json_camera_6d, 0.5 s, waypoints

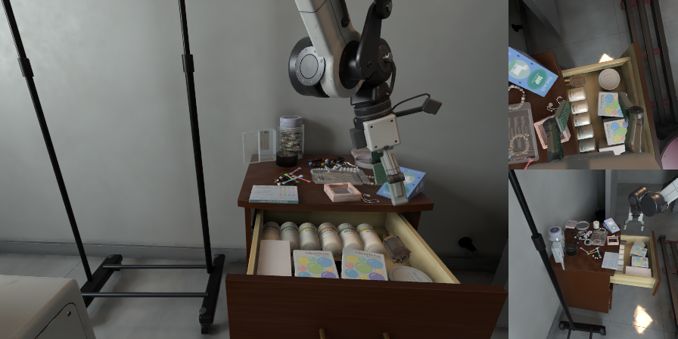R 276 40 539, 33 90 27, -13 33 -94, 90. Base. Camera 441, -3 -94 -35
{"arm": {"position": [0.276, 0.040, 0.539], "rotation": [0.935, -0.274, -0.225, -0.128, 0.330, -0.935], "gripper": 0.090}, "base": [0.000, 0.000, 0.000]}

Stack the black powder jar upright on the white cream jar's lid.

{"arm": {"position": [0.187, -0.032, 0.704], "rotation": [0.837, -0.439, 0.325, 0.478, 0.300, -0.825], "gripper": 0.090}, "base": [0.000, 0.000, 0.000]}
